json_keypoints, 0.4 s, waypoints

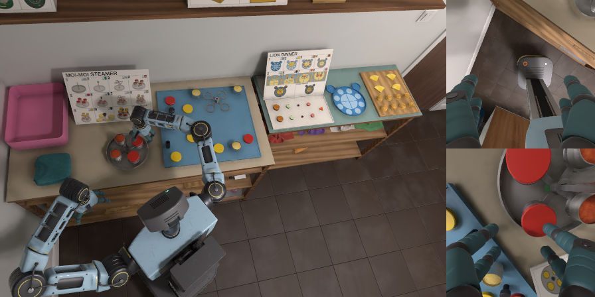R 574 -210 114, 1 -1 -100, 86 50 0, 58, tips 19 -37 131, 19 38 131, -19 37 131, -19 -37 131. L 328 181 348, 0 0 -100, 0 -100 0, 112, tips 19 66 131, 19 -66 131, -19 -66 131, -19 66 131. Base. Camera -140 132 1607, 24 -38 -89, -65 -74 14
{"right": {"points": [573.5, -209.4, 233.7, 540.3, -230.2, 113.6, 608.0, -190.6, 113.7], "thumb": [18.6, -37.0, 131.0], "index": [18.6, 37.6, 131.2], "middle": [-18.6, 37.4, 131.5], "ring": [-18.6, -37.1, 131.0]}, "left": {"points": [328.2, 180.8, 467.6, 328.0, 114.7, 347.8, 327.9, 246.4, 347.5], "thumb": [18.6, 66.1, 131.0], "index": [18.6, -66.1, 131.1], "middle": [-18.6, -66.1, 131.1], "ring": [-18.6, 66.1, 131.0]}, "base": [0.0, 0.0, 0.000]}

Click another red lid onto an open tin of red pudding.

{"right": {"points": [487.9, -340.9, 233.5, 450.1, -350.9, 113.4, 526.4, -332.0, 113.5], "index": [18.6, 37.5, 131.3], "middle": [-18.6, 37.3, 131.5], "ring": [-18.6, -37.9, 131.0]}, "left": {"points": [327.7, 178.6, 468.0, 327.5, 112.8, 348.0, 327.5, 244.5, 348.0]}, "base": [0.0, 0.2, 0.000]}
